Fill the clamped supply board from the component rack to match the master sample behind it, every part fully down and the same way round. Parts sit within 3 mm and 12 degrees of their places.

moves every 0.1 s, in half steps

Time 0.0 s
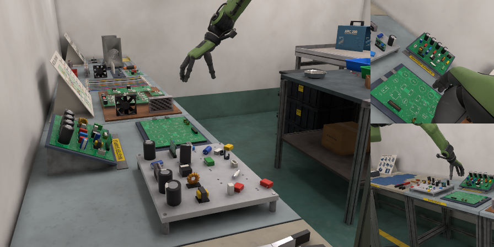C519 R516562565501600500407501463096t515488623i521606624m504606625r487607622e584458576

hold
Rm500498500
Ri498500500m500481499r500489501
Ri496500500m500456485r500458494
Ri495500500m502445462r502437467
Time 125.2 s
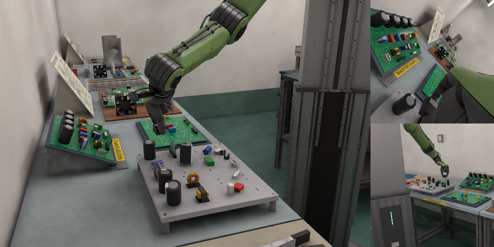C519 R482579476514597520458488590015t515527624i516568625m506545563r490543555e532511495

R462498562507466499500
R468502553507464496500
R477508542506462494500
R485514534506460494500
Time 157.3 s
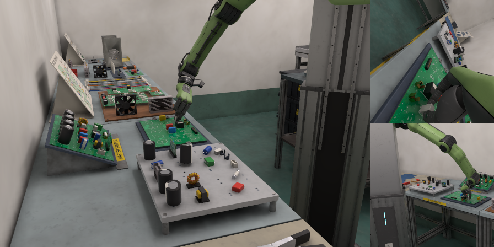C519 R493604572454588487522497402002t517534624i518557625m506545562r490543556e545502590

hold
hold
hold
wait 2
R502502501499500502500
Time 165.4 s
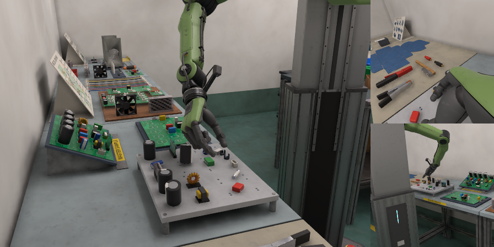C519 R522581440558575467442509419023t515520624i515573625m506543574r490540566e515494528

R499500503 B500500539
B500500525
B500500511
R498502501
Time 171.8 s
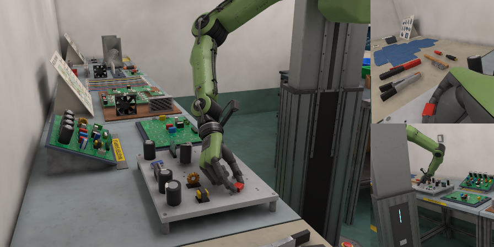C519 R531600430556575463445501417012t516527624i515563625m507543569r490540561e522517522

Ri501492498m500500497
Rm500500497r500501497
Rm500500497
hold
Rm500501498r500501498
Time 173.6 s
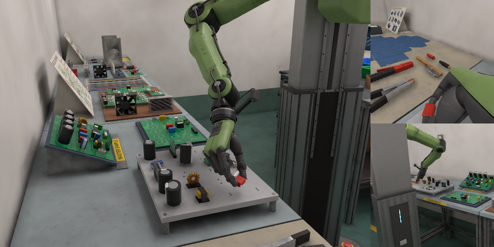C519 R530592423537587469435500424013t515526624i515564625m507544563r490542556e516509517

R499492503508512516500
R499492507510512515500
R497492512510512515500
R494494520511512514500
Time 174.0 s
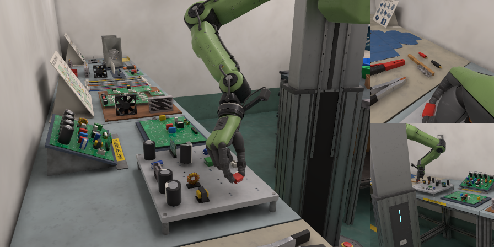C519 R529591425524593472429498430013t515526624i515564625m507544563r490542556e516509517

R494496525511512514500
R494496529514512515500
R495498536514512515500
R493500541516510515500
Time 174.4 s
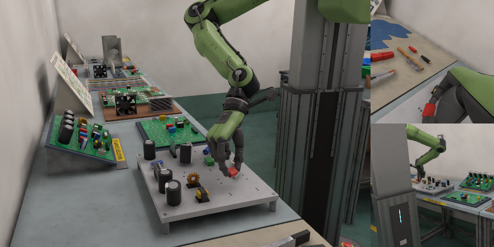C519 R528591432512597480423496436013t515526624i515564625m507544563r490542556e516509518

R492502544517512516500
R491500551519512515500
R492500557520512515500
R488498563521512516500
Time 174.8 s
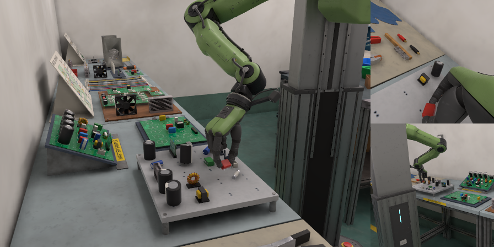C519 R525591443500600492419495442013t515526624i515564625m507544563r490542556e516508520

R487498569524512517500t501511498i502490497m500501499r499501500
R487496575524512517500t501509498i502491497
R487494579527512518500t501511498i502489497
R487494584528510517500t501514497i502487496
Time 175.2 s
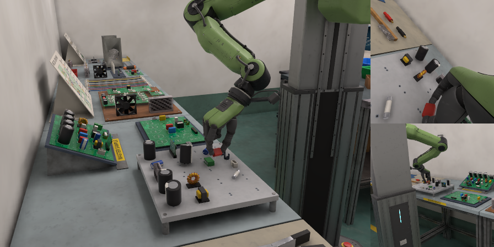C519 R521589460486599510415494448013t515526624i516564625m507545562r489543556e516506522

R485496589530510517500t501516496i502485496
R483496593530510517500t501517495i502483494
R480494596530510517500t502519495i503481494
R481492594530510517500
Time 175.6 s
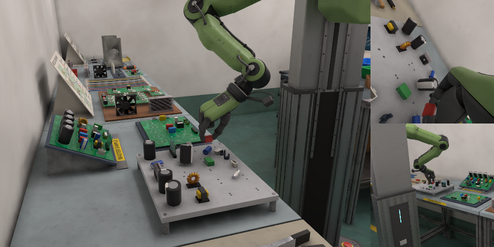C519 R517588480476592532412493453012t515527624i516563625m507545562r489543556e516504527

R479492590529508515500
R474498588528508513500
R466504585528506511500t502516496i501484495
R462512583525506510500t501509498i500490497
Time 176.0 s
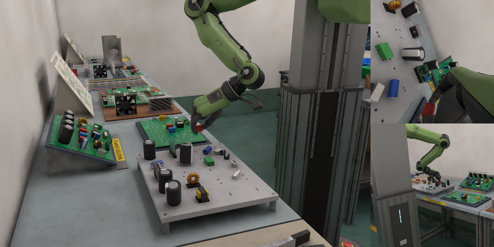C519 R511588499470581550410494456012t515527624i516564625m507545562r489543556e516501532

R460516579523506507500t501507498i500492497
R461522570518506505500
R458526560512506503500t501508498i501492498
R461530557509506500500t501509498
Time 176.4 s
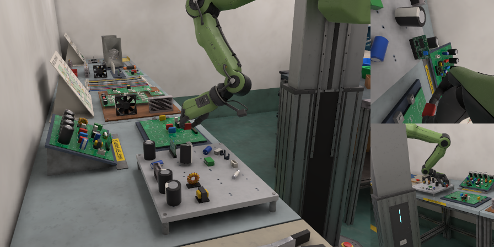C519 R502592514470574560409496459013t515526624i515564625m507545562r489543556e517500536

R463532556506508499500
R465530557506508499500t501511497i502490497
R468528558507510501500t501512497i502488496
R474522557505510502500t501514496i502486495
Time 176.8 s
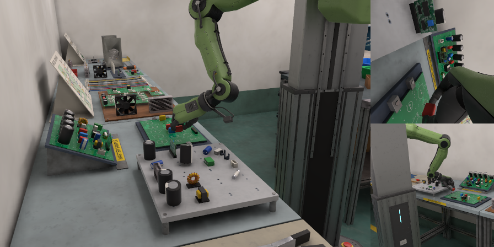C519 R495599526474570566406498465013t515527624i515564625m507545562r489543556e520501541

R481518552505510502500t501512497i502488496
R486512540503508501500t501510498i502490498
R492506529503506501500t501508498i501493498
R494502516i501492498
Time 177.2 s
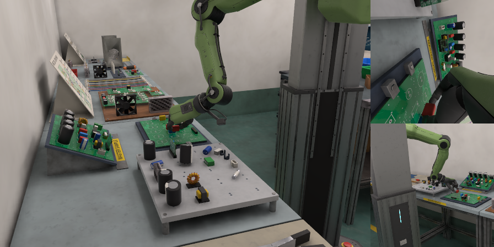C519 R493601534476569569405497469013t516527624i515564625m507545562r489543556e522502544

hold
hold
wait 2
R499502498
R499504498500502500500
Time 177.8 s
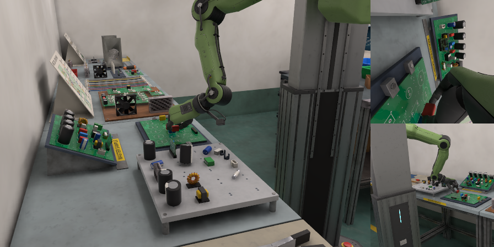C519 R492601534476569569405498470013t516527624i516564625m507545562r489543556e523502544

R497510499502502499500
R497512499502502499500
R499512498502502499500
R499508498
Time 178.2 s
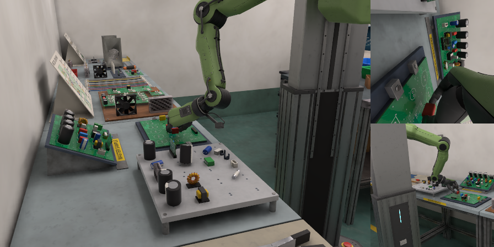C519 R492604534478568570404498471013t516527624i516564625m507545562r489543556e524505544

hold
R500500500
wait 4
R500502500502500499500
R500506500505500497500
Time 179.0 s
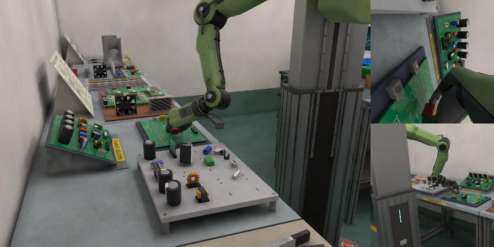C519 R492604534478568570404499471013t516527624i516564625m507545562r489543556e524506544

R502508499507500497500
R501506497
R499502498
R498502501
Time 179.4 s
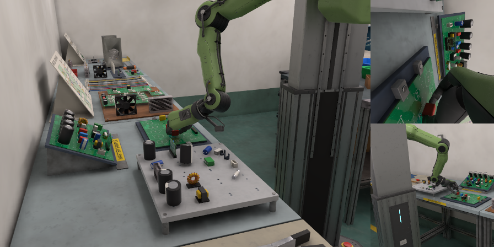C519 R492605534478566572404501471013t516527624i516564625m507545562r489543556e525508544

R498502501
R500504500
R500504500
R500504500499502498500
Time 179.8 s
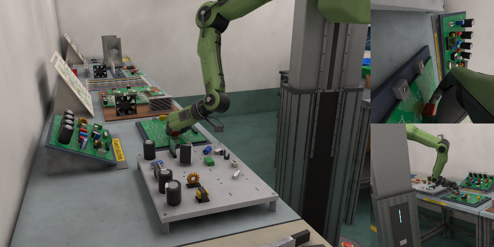C519 R492606534479566572404501471013t516527624i516564625m507545562r489543556e526509544

hold
hold
hold
R499500498499500498500
R500502500
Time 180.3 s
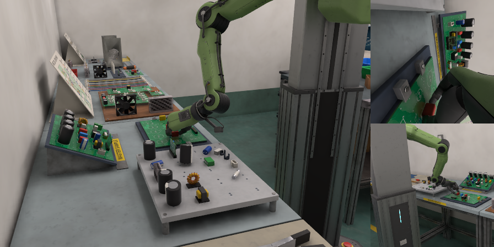C519 R492606534479566572404501471013t516526624i515564625m507545562r489543556e526509544

R500504500
Rt500510498i501490497
R500504500t501512497i502488496
R500504500t501514497i502486496
R500504500t502516496i503484495
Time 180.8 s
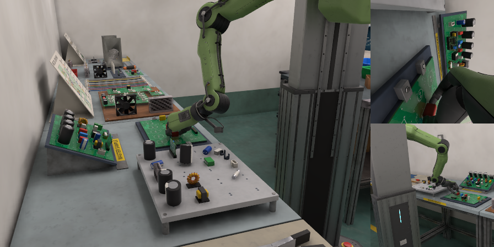C519 R492607534479566572404501471013t514527624i515564625m507545562r489543556e526509544

R500500500t503518495i503483494
Ri503482494
hold
hold
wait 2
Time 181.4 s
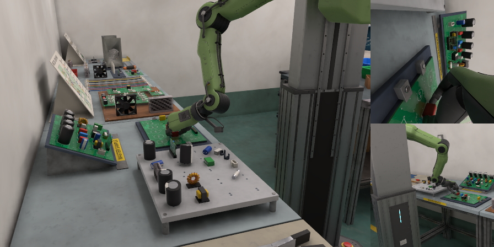C519 R492607534479566572404501471012t515527624i515563625m507545562r489543556e526509544

R500498500500500500500t501509498i501491498
Rt500501500i500500501
R500498500t500498500i500501500
R500496500t500497500i500502499
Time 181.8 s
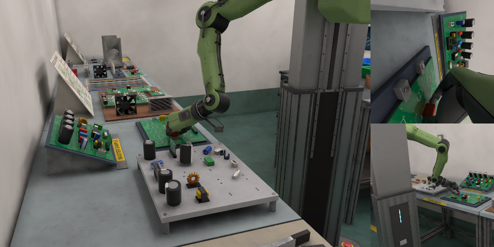C519 R492606534479566572404501471015t515525624i515565626m507545562r489543556e526509544

R500492500501500502500t500496500i500503499
R500484500504498503500i500504500
R502472499504496505500i500505500m500499503r500499502
R502466499507496505500m500499506r500499505
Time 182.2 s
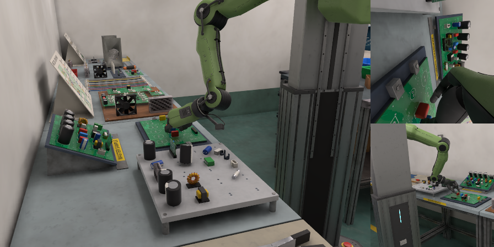C519 R492602534476564573405499469020t515522624i515570625m507545564r489543557e524507544

R502476499505498506500
Rm499500506r501499505
Rt500499500i500501500m499500506r501499505
Rm500499505
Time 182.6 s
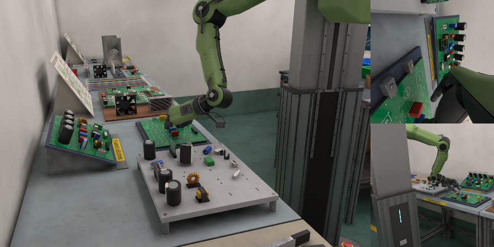C519 R492600534475562574405498469021t515522624i515572625m506544572r490541564e523505543

R502500499m500500502r500499503
Rm500500502
R502496499m500500501
R500484500e500484500
R500474500e500472500
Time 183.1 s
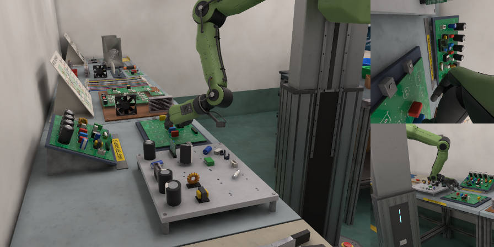C519 R492599534474562574405498469022t515521624i515573625m506543574r490540566e523504543

R500472500e502472499
R500484500
hold
hold
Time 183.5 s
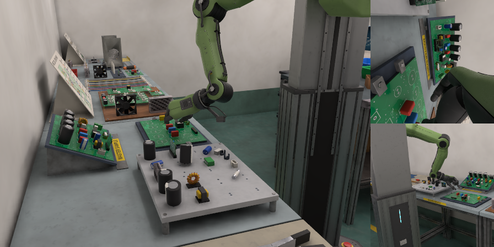C519 R492595534474562574405498469022t515521624i515573625m506543574r490540566e523500543

R497502490502494495500t500504500i500497500
R494502478505488491500
R498500468509480487500t500504500i500497500
R505498460512476483500t500503500i500497500
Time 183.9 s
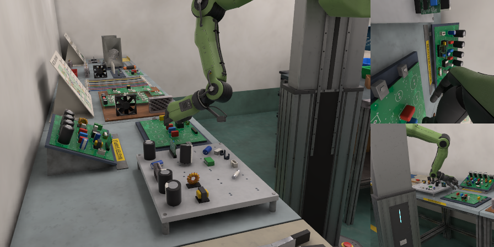C519 R491595530472561574408504461017t515525624i515570625m506543574r490540566e522500542

R510494457516474483500t500503500i500497500
R514492460519474484500t500503500i500497500
R516490464522474485500t500503500i500497500
R519488466522474485500t500503500i500497500
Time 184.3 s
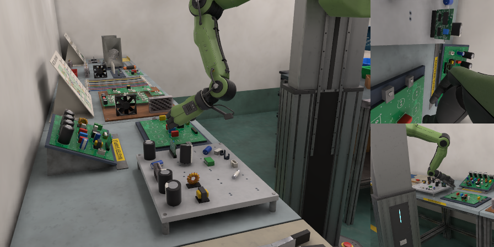C519 R493594522464555575418521446012t515528624i515567625m506543574r490540566e520499539

R523484469523476487500t500503500i500497500
R525484470523476489500t500503500i500497500
R527484469523476487500t500503500i500496500
R528486466523474487500t500503500
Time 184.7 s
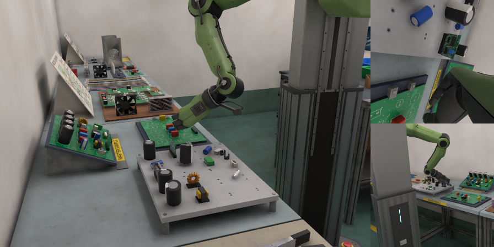C519 R498590515454546576432537437007t515532624i516563625m506543574r490540566e519499537

R526486463523474487500t500503500i500496500
R526488461520474486500t500503500i500496500
R525488459515472486500t500503500i500496500
R523490456515472486500t500501500
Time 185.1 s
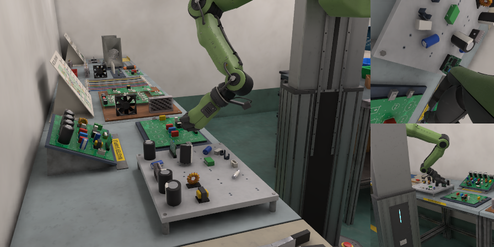C519 R503587507443540572449552431001t515535624i516559625m506543574r490540566e519500535

R522494454513470485500t500504499i501495499
R524496453510470484500t500502500i500498500
R522498449507468483500t500505499i501495499
R521500448506468484500t500500501i500501501
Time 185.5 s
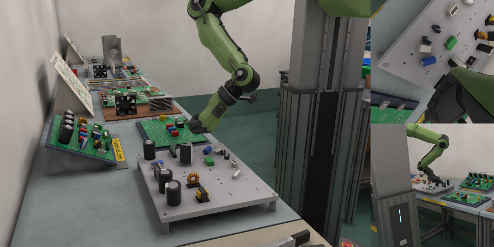C519 R507586496433541561471562427000t515539624i516555625m506543574r490540566e519501533

R522502449504468485500t500504499i501496499
R525502450501468484500t500498501i500502501
R525502450499468485500
R524502448498468486500
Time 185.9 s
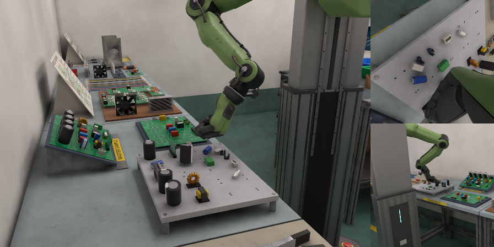C519 R512587485425548545496565424000t515539624i517555626m506543574r490540566e518501530

R523502447498466486500
R527502445495466485500
R530502448495466485500
R531504449493468486500
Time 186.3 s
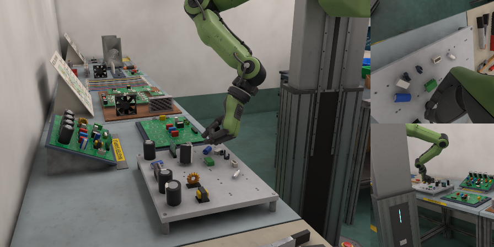C519 R517588473422557524521561424000t515538625i517556626m506543574r490540566e516500527

R529504450493468486500e499496494
R530502452493468486500
R532500456491468486500
R537500458491468486500
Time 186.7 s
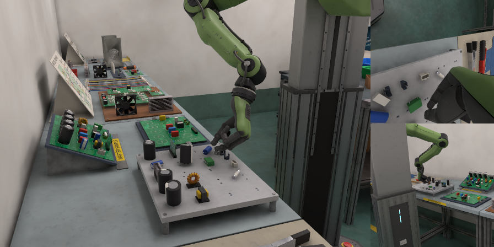C519 R524589462424565503544554428000t515538625i517556626m506543574r490540566e516499526

R538500459491466486500
R536500460490466485500
R534500464490468485500
R533500466489470486500
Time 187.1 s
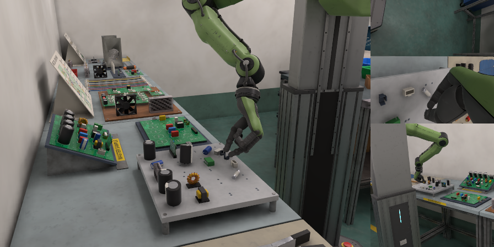C519 R532589454433572481565544438000t515538625i517556626m506543574r490540566e514497524

R534498470489472487500
R533496473489472487500
R533498475489472487500
R530500479487472486500
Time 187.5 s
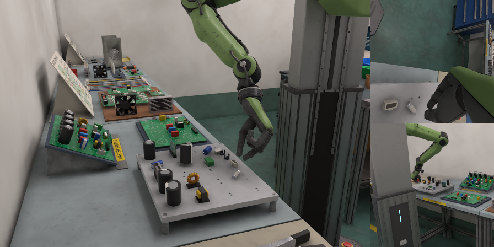C519 R539588447446575463580533450000t515538625i517556626m506543574r490540566e513496522

R527498482487474486500
R527496487488476488500
R526498490488478488500
R525498492488478488500
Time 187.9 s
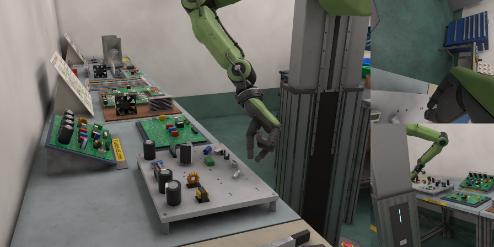C519 R545588443461575447590521463000t515538625i517556626m506543574r490540566e514497523

R522498496488478488500
R518498500488480488500
R515500504488482488500
R511500508486484489500
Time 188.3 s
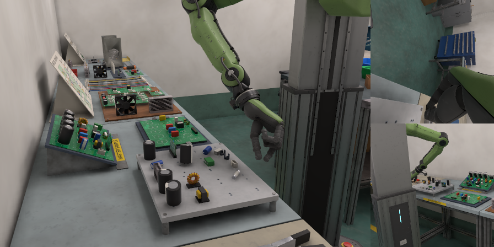C519 R550588443476573436596510475000t515538625i517556626m506543574r490540566e514497524

R506502513486486489500
R502504514486486489500
R501506515489490492500
R499506516490492494500
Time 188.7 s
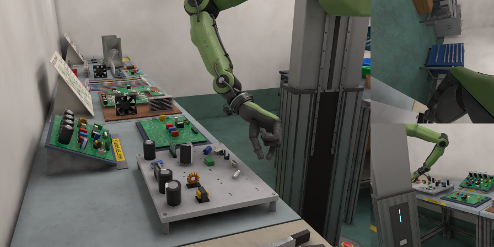C519 R551588445487567427599501484000t515538625i517556626m506543574r490540566e516499528

R497504512493496495500
R498502510494498496500
hold
hold
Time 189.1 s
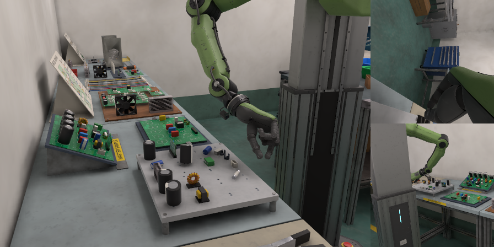C519 R551588447491564424599498486000t515538625i517556626m506543574r490540566e518501530

hold
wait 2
B500500496
B500500485
B500500468
